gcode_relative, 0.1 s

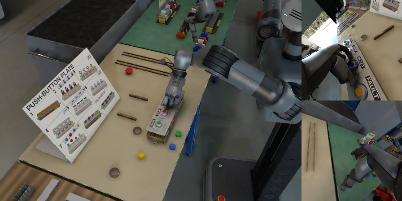R 442 -430 153, 0 0 -100, 58 -82 0, 96, tips 17 -13 122, 29 106 123, 6 107 125, -18 107 121. L 499 34 67, 1 2 -100, -17 -98 -2, 23, tips 18 -19 108, 26 -73 109, 6 -44 75, -13 -40 66. Base. Camera 455 949 991, 10 -70 -71, -99 -14 0

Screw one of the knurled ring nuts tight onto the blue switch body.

T2 G91 G1 X0.5 Y1.0 Z0.1 A0.0 B0.2 C-8.9 S5.2
T2 M100 (thumb) 0.0 -3.6 -0.6
T2 M100 (index) -0.5 3.0 -0.8
T2 M100 (middle) 0.0 0.0 -1.0
T2 M100 (ring) 0.0 0.0 -1.0
